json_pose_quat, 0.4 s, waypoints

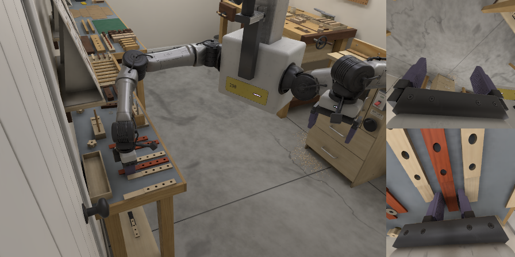R 624 -160 14, 0 0 -100, 43 90 -1, 32. L 322 410 316, 0 0 -100, 0 -100 0, 94. Base. Camera 1080 531 784, -62 -52 -59, -65 76 2
{"right": {"position": [0.624, -0.160, 0.014], "rotation": [0.001, -0.221, -0.975, 0.002], "gripper": 0.032}, "left": {"position": [0.322, 0.410, 0.316], "rotation": [0.000, 1.000, 0.001, 0.000], "gripper": 0.094}, "base": [0.000, 0.000, 0.000]}

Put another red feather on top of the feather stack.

{"right": {"position": [0.625, -0.160, 0.013], "rotation": [0.000, -0.221, -0.975, 0.002], "gripper": 0.000}}
